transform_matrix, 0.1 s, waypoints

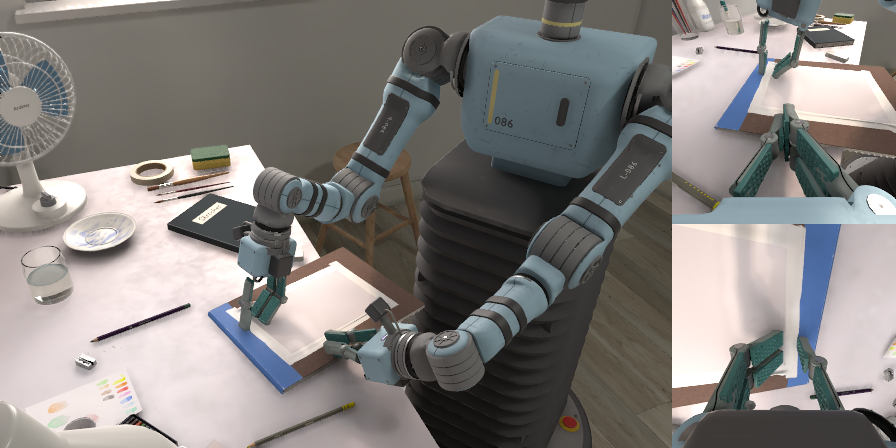R 478 -290 771, 27 -6 -96, 94 -21 27, 34. L 472 -131 785, -9 -88 -46, -99 11 0, 0. Camera 1026 258 1459, -69 -48 -55, -57 82 -1
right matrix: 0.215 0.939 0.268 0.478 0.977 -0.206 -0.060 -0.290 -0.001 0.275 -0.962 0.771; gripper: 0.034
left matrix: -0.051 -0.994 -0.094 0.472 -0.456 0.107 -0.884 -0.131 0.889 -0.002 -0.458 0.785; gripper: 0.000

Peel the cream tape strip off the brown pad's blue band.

right matrix: 0.217 0.949 0.229 0.469 0.976 -0.212 -0.046 -0.288 0.005 0.234 -0.972 0.763; gripper: 0.032
left matrix: -0.050 -0.994 -0.100 0.472 -0.465 0.112 -0.878 -0.133 0.884 0.002 -0.468 0.776
